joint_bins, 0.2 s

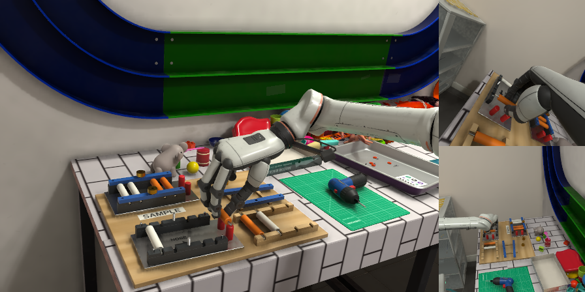R joints 2 3 97 32 85 -119, 576 189 87, 14 29 -95, 22 92 31, 12, tips 21 49 176, 34 82 178, 8 83 178, -14 60 80, -31 59 72. Torso joints 135. Camera -23 685 539, 73 -58 -37, -60 -80 7

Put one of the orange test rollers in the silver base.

115 133 128 142 111 136 0 128 128 128 128 128 128 128 128 128 128 128 128 128 128 128 128
